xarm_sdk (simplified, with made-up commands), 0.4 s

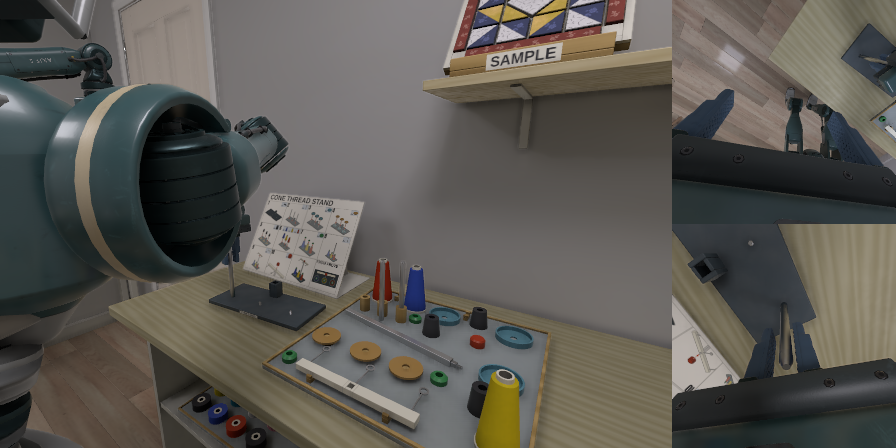R 559 30 929, 0 1 -100, -84 54 1, 22. L 494 308 1231, 0 0 -100, 0 -100 0, 110. Base. Camera -224 -430 1217, 96 20 -22, 20 -98 -1
right.set_servo_cartesian([558.9, 29.6, 929.0, 179.4, 0.5, -122.9])
right.set_gripper_position(167)
left.set_servo_cartesian([494.1, 307.8, 1231.0, 180.0, 0.0, 0.1])
left.set_gripper_position(850)
base.move(0.0, 0.0, 0.0)

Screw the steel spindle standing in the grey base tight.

right.set_servo_cartesian([558.9, 29.5, 928.8, 180.2, 0.8, -72.2])
